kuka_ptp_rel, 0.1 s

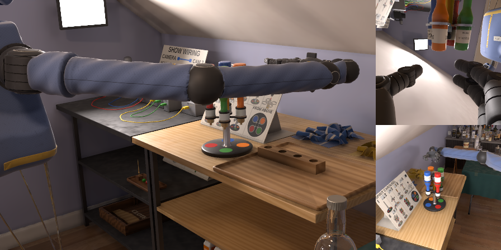R joints 84 54 -86 48 4 114 2, 865 -518 344, -30 95 4, -95 -30 2, 56, tips 0 -40 176, 15 38 178, -15 38 178. Torso joints 580. Base. Camera -441 -1864 663, 54 79 -27, 82 -58 -6

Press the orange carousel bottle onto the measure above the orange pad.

END
